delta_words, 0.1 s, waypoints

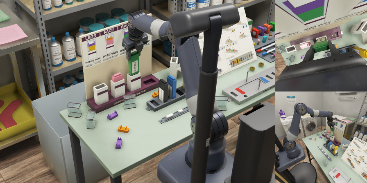R -38 1015 1683, -10 95 28, 83 -8 56, 47. Base. Camera 1245, -1 59 81, 100 2 0

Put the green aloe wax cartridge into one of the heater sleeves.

R left 1 down 1 near 1 cw 1 close 8 B500500500
